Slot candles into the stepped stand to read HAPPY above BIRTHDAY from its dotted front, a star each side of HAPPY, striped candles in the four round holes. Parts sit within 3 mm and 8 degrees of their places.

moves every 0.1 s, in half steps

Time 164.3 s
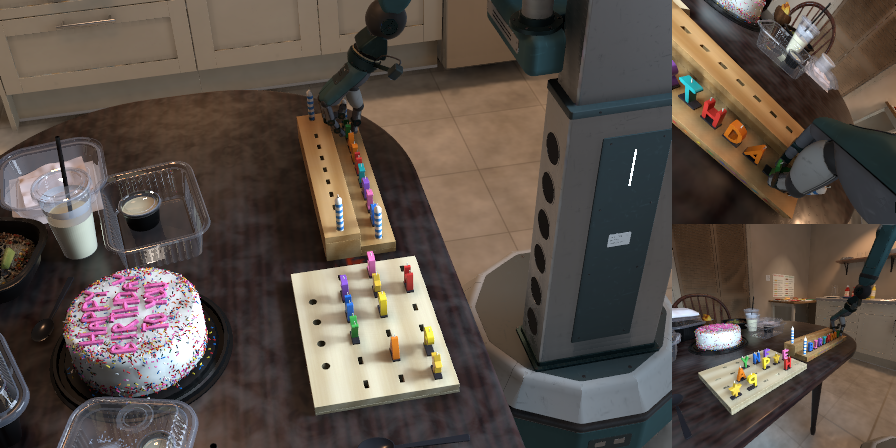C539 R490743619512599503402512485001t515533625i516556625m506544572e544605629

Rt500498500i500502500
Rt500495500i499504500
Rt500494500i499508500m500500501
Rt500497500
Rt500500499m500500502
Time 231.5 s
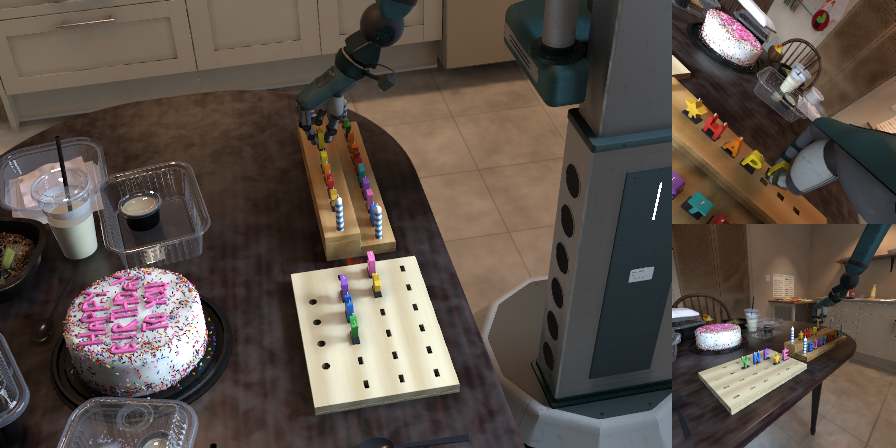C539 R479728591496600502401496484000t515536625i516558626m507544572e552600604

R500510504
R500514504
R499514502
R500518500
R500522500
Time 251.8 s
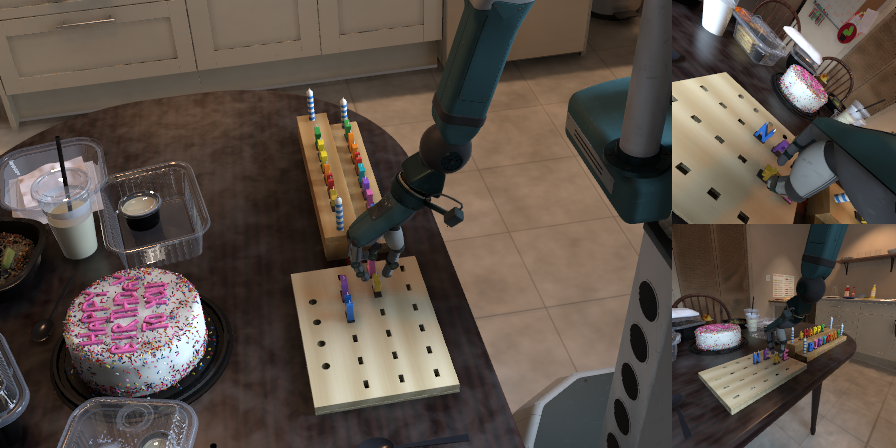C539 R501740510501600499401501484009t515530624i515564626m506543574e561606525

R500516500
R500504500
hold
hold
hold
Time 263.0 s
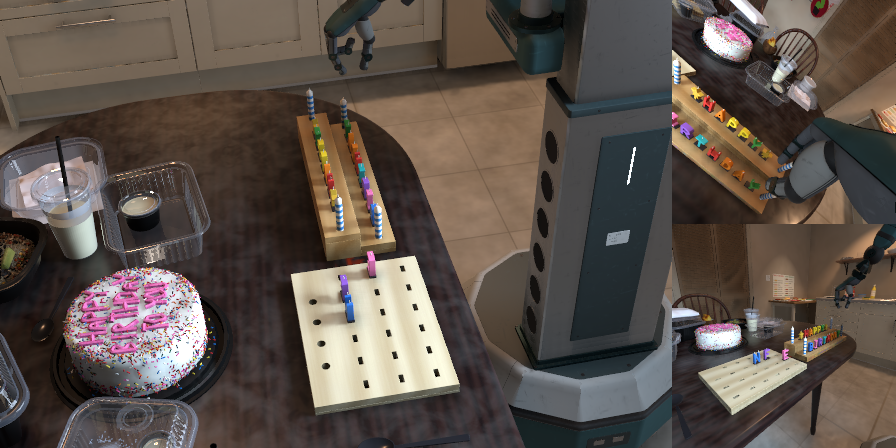C539 R495705614509600499402509485012t515527624i515566626m506543574e571581632

done
